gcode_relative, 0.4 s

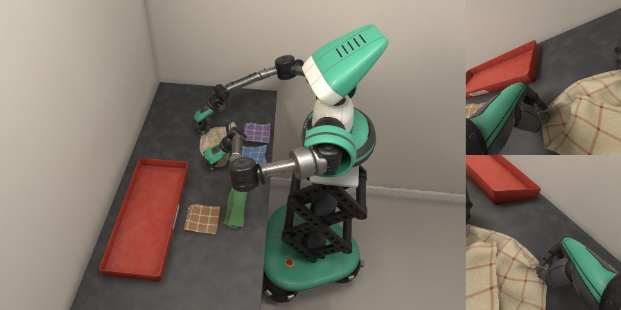R 587 -133 863, -8 15 -98, 90 43 -1, 0, tips 16 39 123, 16 56 123, 6 45 63, -10 43 56, -22 42 51. L 499 47 864, 6 -16 -99, -89 -46 2, 0, tips 16 -39 123, 16 -55 124, 7 -45 63, -10 -42 56, -22 -42 51. Base. Camera 150 1208 2229, 15 -66 -74, -98 -21 0

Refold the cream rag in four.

T1 G91 G1 X-1.3 Y-1.1 Z5.1 A0.0 B0.0 C0.0 S11.3
T1 M100 (thumb) -1.3 -13.9 2.3
T1 M100 (index) -2.0 11.2 1.7
T1 M100 (middle) 0.1 -0.4 9.4
T1 M100 (ring) 0.2 -2.7 6.3
T1 M100 (little) 0.8 -2.4 7.8
T2 M100 (thumb) -0.1 2.3 1.3
T2 M100 (index) -1.1 -1.3 1.1
T2 M100 (middle) -0.9 0.2 5.8
T2 M100 (ring) 0.5 1.0 5.0
T2 M100 (little) -0.3 1.9 4.1
